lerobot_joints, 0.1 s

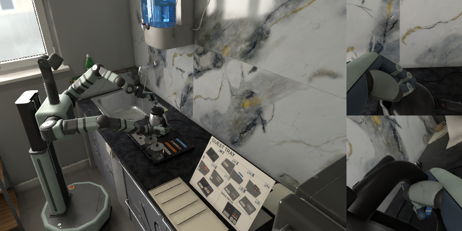R joints 98 -2 38 57 10 49 63, 772 -20 939, 79 61 0, 61 -79 -5, 0, tips 27 68 73, 18 34 65, 4 34 53, -7 23 65. L joints 131 13 53 82 47 12 43, 687 63 1071, 54 -54 -64, -71 -71 0, 0, tips 12 -36 103, 20 -41 105, 4 -41 105, -8 -35 51. Torso joints 646. Base. Camera 680 -1582 1928, 6 86 -50, 100 -9 -3
{"right_j1.pos": 97.8, "right_j2.pos": -1.7, "right_j3.pos": 38.0, "right_j4.pos": 56.5, "right_j5.pos": 10.4, "right_j6.pos": 49.2, "right_j7.pos": 62.7, "right_grip.pos": 0, "right_thumb_x.pos": 27.2, "right_thumb_y.pos": 68.3, "right_thumb_z.pos": 73.4, "right_index_x.pos": 18.3, "right_index_y.pos": 34.0, "right_index_z.pos": 65.3, "right_middle_x.pos": 4.2, "right_middle_y.pos": 33.5, "right_middle_z.pos": 53.3, "right_ring_x.pos": -7.2, "right_ring_y.pos": 23.2, "right_ring_z.pos": 65.1, "left_j1.pos": 131.3, "left_j2.pos": 12.7, "left_j3.pos": 52.9, "left_j4.pos": 82.0, "left_j5.pos": 46.7, "left_j6.pos": 12.2, "left_j7.pos": 43.2, "left_grip.pos": 0, "left_thumb_x.pos": 12.0, "left_thumb_y.pos": -36.0, "left_thumb_z.pos": 102.9, "left_index_x.pos": 19.9, "left_index_y.pos": -41.4, "left_index_z.pos": 105.3, "left_middle_x.pos": 3.8, "left_middle_y.pos": -41.1, "left_middle_z.pos": 105.2, "left_ring_x.pos": -8.3, "left_ring_y.pos": -34.9, "left_ring_z.pos": 51.0, "t1.pos": 646.2, "forward.pos": 0.0, "left.pos": 0.0, "turn_left.pos": 0.0}

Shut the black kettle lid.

{"right_j1.pos": 97.6, "right_j2.pos": -1.5, "right_j3.pos": 38.5, "right_j4.pos": 56.4, "right_j5.pos": 10.5, "right_j6.pos": 48.8, "right_j7.pos": 63.1, "right_grip.pos": 0, "right_thumb_x.pos": 20.9, "right_thumb_y.pos": 79.2, "right_thumb_z.pos": 51.0, "right_index_x.pos": 17.2, "right_index_y.pos": 31.8, "right_index_z.pos": 56.6, "right_middle_x.pos": 5.1, "right_middle_y.pos": 34.5, "right_middle_z.pos": 54.3, "right_ring_x.pos": -6.8, "right_ring_y.pos": 21.3, "right_ring_z.pos": 62.3, "left_j1.pos": 130.7, "left_j2.pos": 15.9, "left_j3.pos": 51.5, "left_j4.pos": 86.7, "left_j5.pos": 45.0, "left_j6.pos": 15.5, "left_j7.pos": 43.6, "left_grip.pos": 0, "left_thumb_x.pos": 12.1, "left_thumb_y.pos": -38.7, "left_thumb_z.pos": 102.5, "left_index_x.pos": 19.9, "left_index_y.pos": -40.0, "left_index_z.pos": 104.9, "left_middle_x.pos": 4.0, "left_middle_y.pos": -40.3, "left_middle_z.pos": 104.6, "left_ring_x.pos": -8.3, "left_ring_y.pos": -34.9, "left_ring_z.pos": 51.0, "t1.pos": 646.2, "forward.pos": 0.0, "left.pos": 0.0, "turn_left.pos": 0.0}
